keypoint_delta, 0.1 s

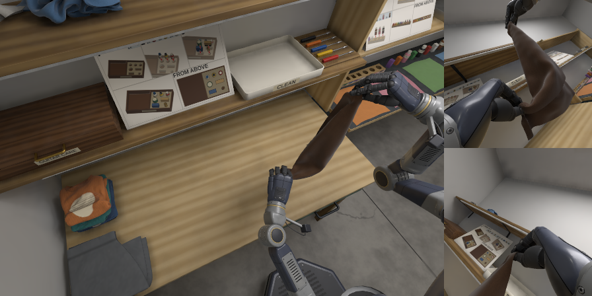R 359 463 477, -78 47 41, -42 -88 22, 0, tips 14 46 124, 23 55 127, 4 49 125, -12 47 122, -28 49 109. L 218 775 401, 21 51 83, -13 86 -49, 0, tips 15 -40 126, 21 -52 126, 6 -52 127, -13 -47 122, -28 -49 109. Base. Camera 1063, -1 84 55, 100 1 0

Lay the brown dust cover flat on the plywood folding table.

R500500500t506537479i496474488m501491495r500500500l500500500 L512516504501498501501498501t505457477i498523489m499515492r500500500l500499500 B500500500
